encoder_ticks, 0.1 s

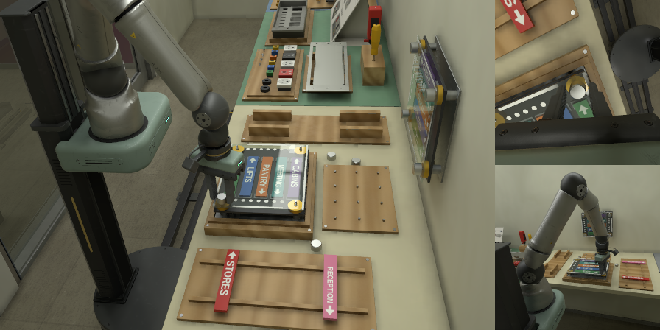R joints 66 30 34 122 -29 36 98, 380 -254 76, 0 0 -100, -94 33 0, 34. Torso joints 537. Base. Camera 608 -1093 786, -15 79 -59, 99 14 -7
2795,2393,2437,3435,1720,2454,3162,34,537,0,0,2048

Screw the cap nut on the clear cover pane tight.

2850,2415,2504,3435,1658,2474,2921,34,538,0,0,2048
